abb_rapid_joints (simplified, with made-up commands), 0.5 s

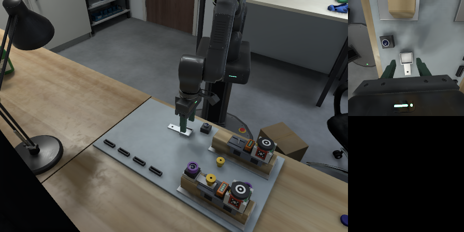R joints 3 49 93 0 37 -76, 531 -86 811, 0 0 -100, 96 -28 0, 56. Torso joints 453. Base. Camera 1187 0 1425, -74 -15 -66, -22 98 2
MoveAbsJ [2.5,49.3,93.3,-0.1,37.1,-76.2], v10, fine, tool0;
g_MoveTo 56.0;
Set_torso [453.1];
Set_base [0.0,0.0,0.0];

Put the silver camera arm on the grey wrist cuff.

MoveAbsJ [2.5,49.7,93.1,-0.2,37.0,-76.1], v10, fine, tool0;
Set_base [0.0,-0.1,0.0];
